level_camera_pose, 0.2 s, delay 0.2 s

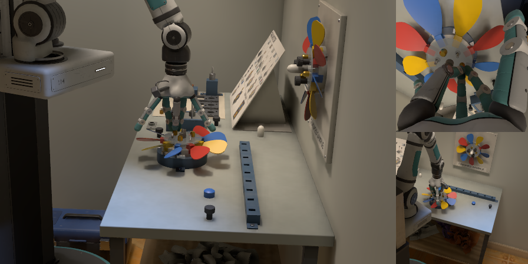R -46 521 1648, 1 100 0, -10 0 100, 0, tips 0 -1 143, 103 -33 137, 8 7 150, -7 7 150, -100 -32 140. Camera 614, 1 31 95, 100 -3 0
R488630662501600500490500600000t500500500i500500500m500500500r500500500l500500500

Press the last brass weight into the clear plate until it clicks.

R488628662500600500490500600000t500502500i504498497m492493495r508492495l490497492
